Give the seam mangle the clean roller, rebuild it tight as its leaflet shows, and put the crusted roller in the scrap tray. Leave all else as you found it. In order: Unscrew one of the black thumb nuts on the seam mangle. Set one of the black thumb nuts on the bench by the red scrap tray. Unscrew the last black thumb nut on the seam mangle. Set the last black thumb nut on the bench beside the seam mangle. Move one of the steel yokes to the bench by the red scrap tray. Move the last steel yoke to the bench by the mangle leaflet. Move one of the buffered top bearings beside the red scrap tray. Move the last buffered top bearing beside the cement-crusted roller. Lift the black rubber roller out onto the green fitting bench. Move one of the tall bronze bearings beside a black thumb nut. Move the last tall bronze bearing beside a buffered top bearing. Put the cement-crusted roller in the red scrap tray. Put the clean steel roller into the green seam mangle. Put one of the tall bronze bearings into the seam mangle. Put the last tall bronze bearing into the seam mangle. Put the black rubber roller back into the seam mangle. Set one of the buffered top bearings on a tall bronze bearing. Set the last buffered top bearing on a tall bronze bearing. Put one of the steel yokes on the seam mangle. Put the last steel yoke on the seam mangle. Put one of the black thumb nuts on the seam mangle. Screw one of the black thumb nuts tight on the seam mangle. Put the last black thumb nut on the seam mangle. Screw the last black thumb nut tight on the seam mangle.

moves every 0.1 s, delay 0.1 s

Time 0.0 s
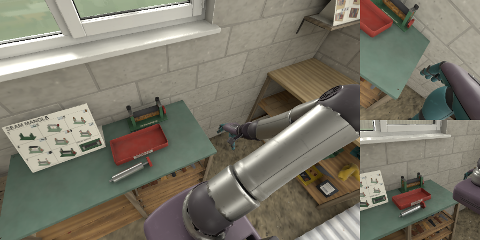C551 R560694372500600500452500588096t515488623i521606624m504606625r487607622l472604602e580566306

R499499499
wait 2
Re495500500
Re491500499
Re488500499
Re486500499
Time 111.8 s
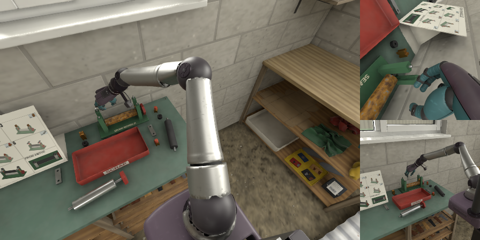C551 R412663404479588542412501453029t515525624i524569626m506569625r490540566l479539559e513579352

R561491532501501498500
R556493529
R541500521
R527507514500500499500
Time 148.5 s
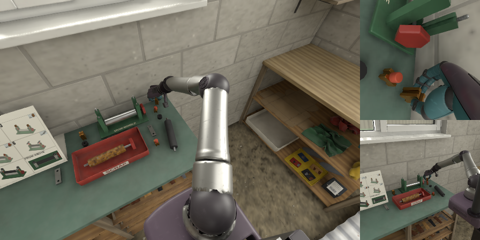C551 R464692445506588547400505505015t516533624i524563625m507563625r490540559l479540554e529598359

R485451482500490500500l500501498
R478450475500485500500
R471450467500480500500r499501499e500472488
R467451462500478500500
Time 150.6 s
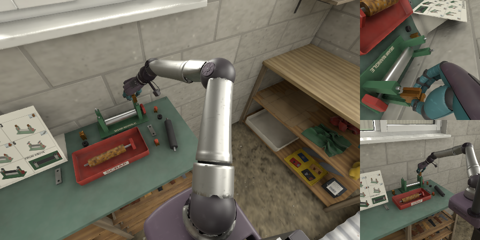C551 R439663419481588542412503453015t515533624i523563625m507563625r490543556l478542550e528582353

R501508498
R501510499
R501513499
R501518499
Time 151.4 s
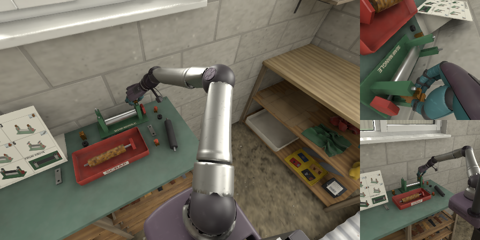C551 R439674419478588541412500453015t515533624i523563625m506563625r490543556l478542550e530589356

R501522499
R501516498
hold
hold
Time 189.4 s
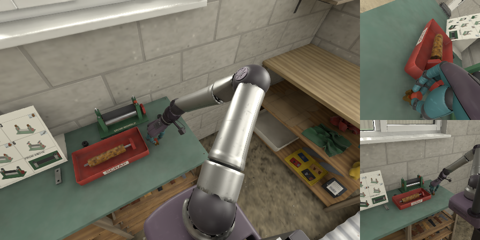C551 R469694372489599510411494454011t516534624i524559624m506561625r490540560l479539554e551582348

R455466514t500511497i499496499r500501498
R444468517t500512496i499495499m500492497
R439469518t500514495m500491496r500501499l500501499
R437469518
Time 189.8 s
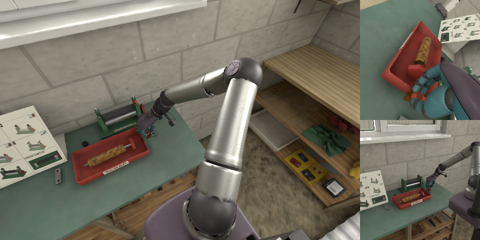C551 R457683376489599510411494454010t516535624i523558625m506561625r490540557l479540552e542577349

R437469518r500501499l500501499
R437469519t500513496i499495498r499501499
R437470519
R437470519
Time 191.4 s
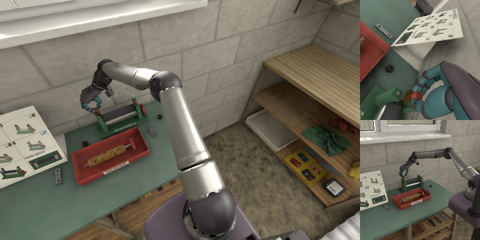C551 R395662395489599509412494453010t515535624i524558624m506561625r490543556l478542551e491591352

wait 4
R503498500
hold
hold
R501499499
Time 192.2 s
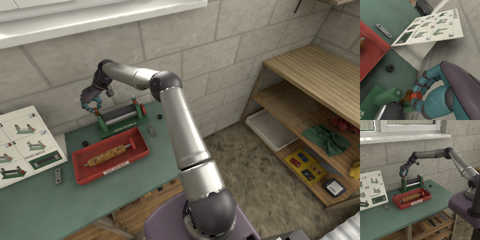C551 R396662395489599510412494453010t515535624i524558624m506561625r490543556l478542551e491591352

R501499499
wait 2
R501500499499497499500
R501501499498495498500
R501502499497494497500
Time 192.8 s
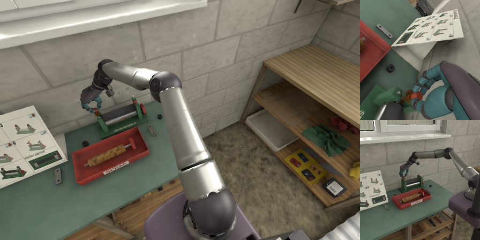C551 R395662395489599509413494452010t515535624i524558624m506561625r490543556l478542551e490591352

R502503499497494497500
R502505499
R501507499
R501509500
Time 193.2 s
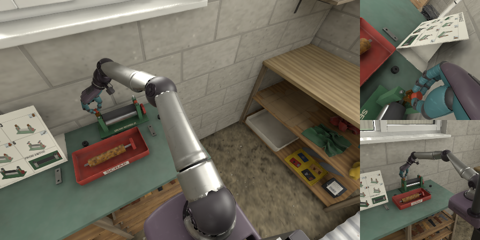C551 R396664395491599505415496447010t515535624i524558624m506561625r490543556l478542551e487596352

R501510500
R501513499
R501516499
R502517499
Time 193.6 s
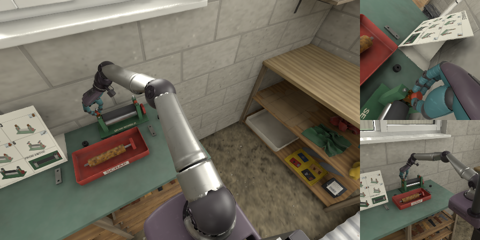C551 R396668395492600505416496446010t515535624i524558624m506561625r490543556l478542551e486599353

R502514499
R501509499t499513495i499496499m500491496
hold
hold
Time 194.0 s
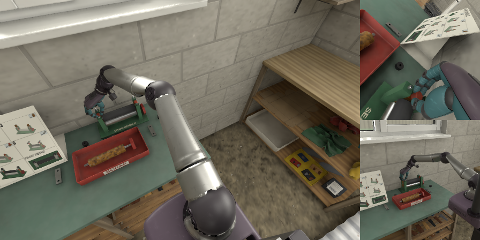C551 R396672395491599505416495447010t515534624i523557624m506561625r490543556l478542551e486601353

hold
Rt499507498i500498499m500495498
R502501498500499500500t500501500i500501500m500500501
Rt500498500i500502500m500502500
R502499498t500496500i500505500m500504500
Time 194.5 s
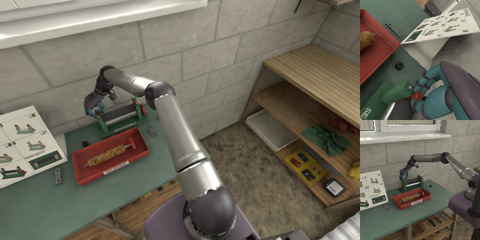C551 R395672395491599505416495447011t515533624i523557624m506561625r490543556l478542551e485601353

R501490498t500490500i500513501m500511499r500499502l500499501
R500479497t500487500i501517501m500512500r500499504l501497503
R496469490500501500500t500491500i501517501m500508500l501498505
R491468481500501499500t500496500i500505500m500502500r500499507
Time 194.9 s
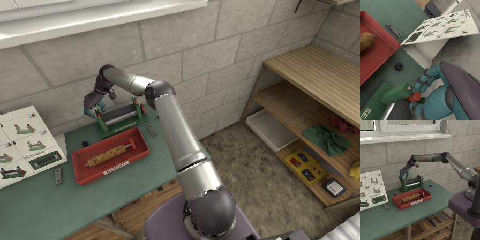C551 R396670395491600505416495446030t515524624i523569625m506571625r490542558l478540552e486600353

R483481466499502499500i500499500r500499505l500500502
R475499452499502498500r500499505l500500502
R470514443r500500502
R468521440499502499500l500500502
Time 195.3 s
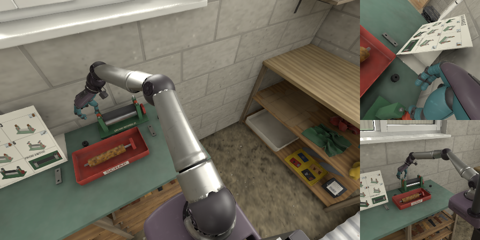C551 R390663386493600504415496448038t515520624i524573625m506573625r490540565l478539556e485592350

R468523439498502499500
R469524439498503499500l501500502
R468524438498503499500
R468524438499502499500
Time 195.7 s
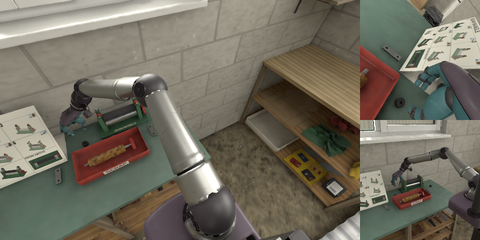C551 R379671365495600503414497450038t515520624i524573625m506573625r490540566l478539558e479589346

R468524438499502499500
R468524439498502499500
R470523442498502499500
R472521446498502499500
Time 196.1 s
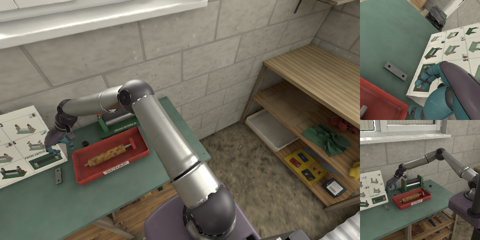C551 R368680345497600501412498452038t515520624i524573625m506573625r490540566l479539559e469590340

R478517457
R484512468
R491506481500501500500
hold
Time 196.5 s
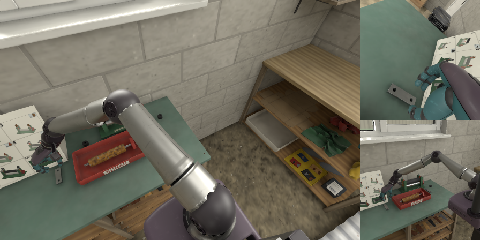C551 R360686329498600499411498454038t515520624i524573625m506573625r490540566l479539559e461593333

hold
hold
hold
R501506500
R501514500500499500500
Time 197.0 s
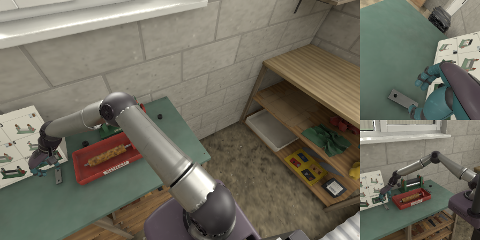C551 R358687327498600499411498455038t515520624i524573625m506573625r490540566l479539559e460594332

R501523499
R501528499500498500500
R501528498
R501525499
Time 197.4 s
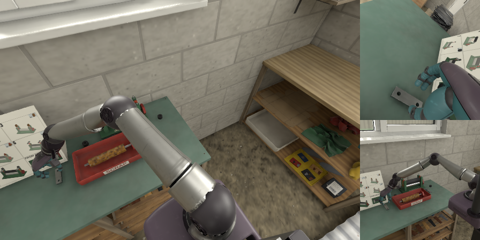C551 R358693327499600499411498453038t515520624i524573625m506573625r490540566l479539559e458598333

R501520499
R502515499
hold
R501503500
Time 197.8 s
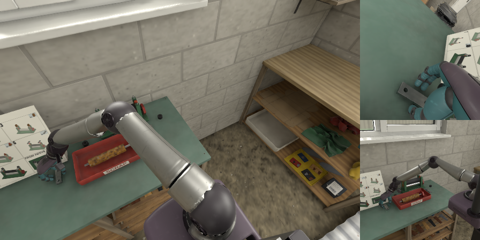C551 R358701327499600499412498453038t515520624i524573625m506573625r490540566l479539559e457604333

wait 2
Rt499501500
hold
Rt499511500i500489500m500488500
hold
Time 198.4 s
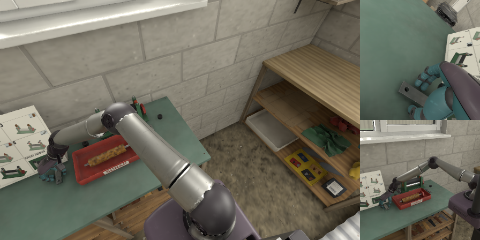C551 R358702327499600499412499453038t516520624i524573625m506573625r490540566l479539559e456605333

Rt499512500i500490500m500493500
R502501499t500505500m500500499
Rt500503499i500499500m500498499
Rt501509497i499497498m500495498r500500498l500500498
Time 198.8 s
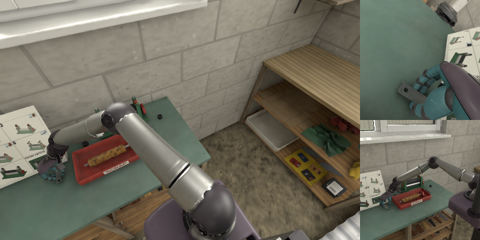C551 R358702327499600500412499453022t515527625i524563626m506564625r490540566l479539559e456605333

Rt501514496i499494498m500492498r500500497
Ri499494498l501500497
Rt501514496i499493498r500500497
Rr500500497l501501498
R502495499l500500498
R502486500r500500497l500500498
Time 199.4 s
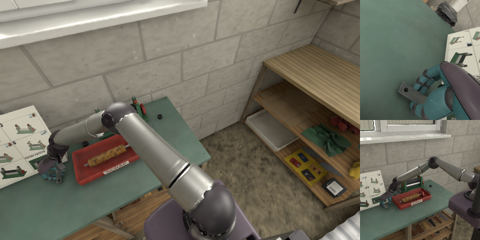C551 R358702327499600500412499453020t515528624i524562625m506562625r490540562l479539556e457605333

R503474504500500501500
R507463511m500493497r500501497l500501498
R514460522
R521462536
